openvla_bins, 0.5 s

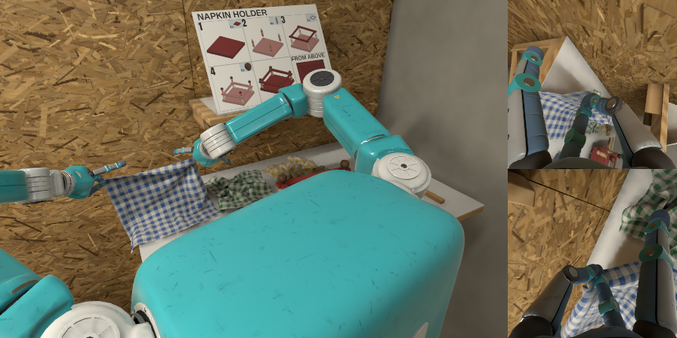R -159 -38 962, -34 14 93, -11 98 -18, 0, tips 0 2 120, 83 0 119, 0 7 128, -75 0 122. L -418 32 861, 18 -1 98, -54 -83 9, 0, tips 0 0 123, 76 0 122, 0 -5 127, -83 0 119. Base. Camera 603, -4 -87 -49

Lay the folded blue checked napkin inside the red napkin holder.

117 138 160 130 127 129 0 128 128 128 128 128 128 128 128 128 128 128 128 118 138 161 132 116 135 0 128 128 128 128 128 128 128 128 128 128 128 128 128 128 128
